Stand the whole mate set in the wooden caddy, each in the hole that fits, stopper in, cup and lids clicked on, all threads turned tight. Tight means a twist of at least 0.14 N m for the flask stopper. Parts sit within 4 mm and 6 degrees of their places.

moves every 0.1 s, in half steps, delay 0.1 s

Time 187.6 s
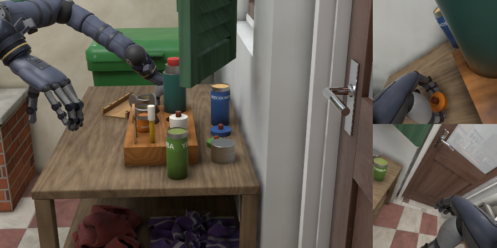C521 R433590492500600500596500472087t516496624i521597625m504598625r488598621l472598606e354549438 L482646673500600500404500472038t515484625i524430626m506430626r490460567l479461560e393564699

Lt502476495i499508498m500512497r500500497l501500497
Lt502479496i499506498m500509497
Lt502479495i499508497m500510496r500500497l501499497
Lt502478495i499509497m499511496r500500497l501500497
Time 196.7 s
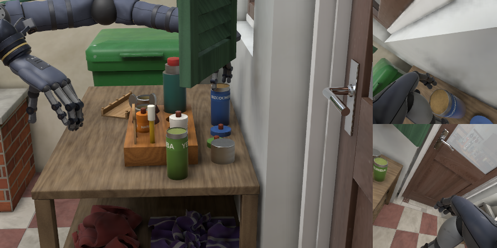C521 R433590492500600500596500472087t516496625i521597625m504598625r488598621l472598606e354548438 L525616645500600500452500412076t515499624i524408625m506408625r490460566l479461560e437557650

L500522500t500495500i500505500m500505500
L500514500t500495500i500505500m500505500
Lt500495500i500505500m500505500
Lt500496500i500505500m500505500
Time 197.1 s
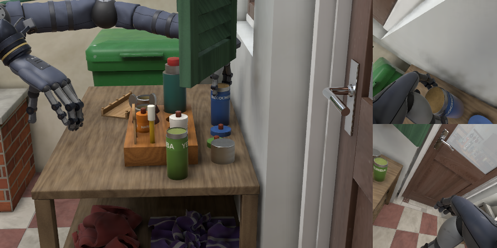C521 R433590492500600500596500472087t516496624i521597625m504598625r488598621l472598606e354548438 L525620645500600500452500412064t515493624i524415625m506414625r490460566l479461560e437560649

Lt500496500i500505500m500505500
Lt500496500i500505500m500501500
Lt500495500i500502500m500502500r500500499
Lt500486499i499505500m500505499r500500497l500500498
Lt501478497i499509499m500510498
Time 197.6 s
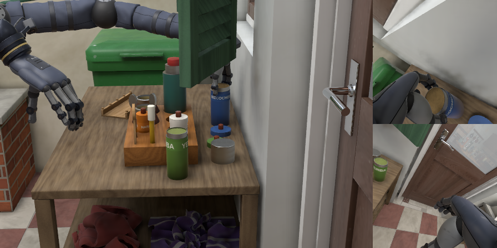C521 R433590492500600500596500472087t516496624i521597625m504598625r488598621l472598606e354548438 L525620645500600500452500412058t515490624i524418625m506417625r490460566l479461560e437560649

Lt501478497i499511499m500511498r500500497l501500497
Lt501478497i499513499m500513498r500500497l501499497
Lr500500497
Lt502478497r500500497l500500498
